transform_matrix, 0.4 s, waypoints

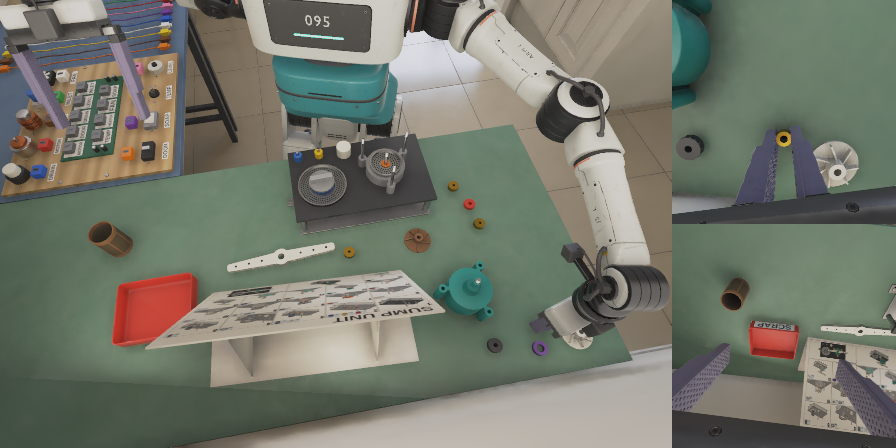R 418 -320 1124, 46 14 -88, -30 95 0, 128. L 558 532 814, 0 0 -100, -58 82 0, 17. Base. Camera 769 166 1572, -43 -11 -90, -18 98 -3
right matrix: -0.837 -0.298 0.458 0.418 -0.262 0.955 0.141 -0.320 -0.480 -0.002 -0.877 1.124; gripper: 0.128
left matrix: -0.815 -0.579 0.000 0.558 -0.579 0.815 0.000 0.532 0.000 0.000 -1.000 0.814; gripper: 0.017
base: 0.000 0.000 0.000

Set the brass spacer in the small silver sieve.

right matrix: -0.837 -0.298 0.459 0.418 -0.262 0.955 0.141 -0.320 -0.480 -0.002 -0.877 1.125
left matrix: -0.536 -0.844 0.000 0.475 -0.844 0.536 -0.001 0.422 0.000 -0.001 -1.000 0.892; gripper: 0.000
